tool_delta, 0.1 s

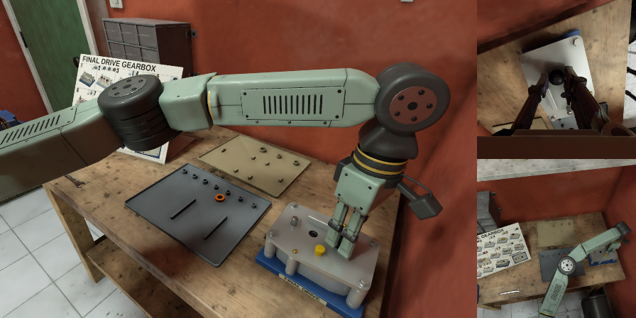R 198 330 278, 0 100 0, -80 -1 -60, 28. Base. Camera 432, 2 54 84, 100 -4 0

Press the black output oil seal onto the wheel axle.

R500500505500500500491 B500500500
